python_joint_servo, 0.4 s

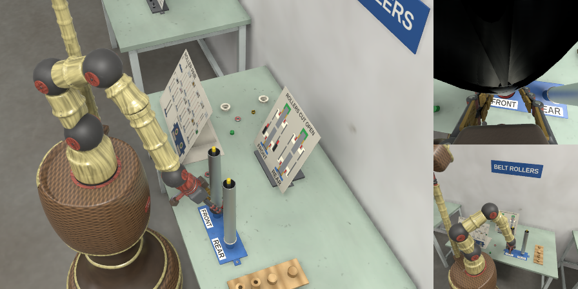R joints 16 -14 69 105 84 23 -134, 464 -11 91, 38 30 -87, 62 -78 1, 62. Torso joints 162. Base. Camera 691 -1049 1539, -13 67 -73, 99 16 -3
arm.servo_j([0.280, -0.249, 1.200, 1.824, 1.459, 0.405, -2.337])
arm.gripper.move(0.062)
torso.move(0.162)
base.move(0.000, 0.000, 0.000)

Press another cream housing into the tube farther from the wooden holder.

arm.servo_j([0.387, -0.302, 1.032, 1.999, 1.281, 0.454, -2.250])
arm.gripper.move(0.066)
